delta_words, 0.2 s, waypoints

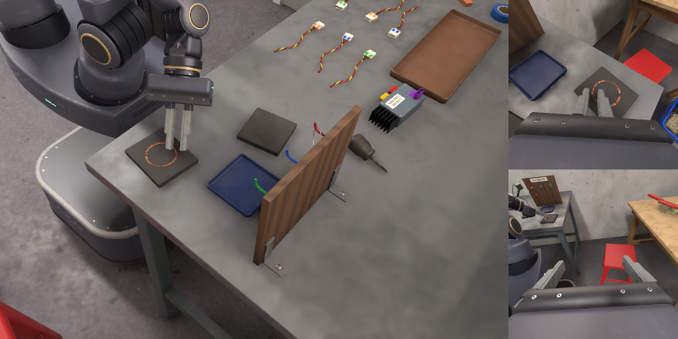R -685 509 629, 65 48 -59, -67 -1 -75, 110. L -97 634 530, -4 68 -73, -99 4 9, 15. Camera 1464, 6 80 60, 100 -7 0

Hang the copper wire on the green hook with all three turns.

R right 0 L up 6 ccw 1 close 15
